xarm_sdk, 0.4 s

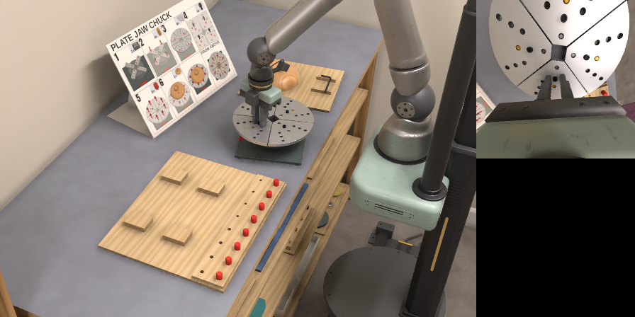R 422 149 100, 0 0 -100, -95 30 0, 17. Base. Camera -141 1509 1205, 32 -69 -65, -91 -42 0
arm.set_servo_cartesian([421.7, 149.2, 99.8, -179.9, -0.1, -107.7])
arm.set_gripper_position(129)
base.move(0.0, 0.0, 0.0)

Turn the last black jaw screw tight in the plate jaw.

arm.set_servo_cartesian([421.6, 149.5, 99.7, -180.1, -0.1, -59.2])
base.move(0.0, 0.1, 0.0)
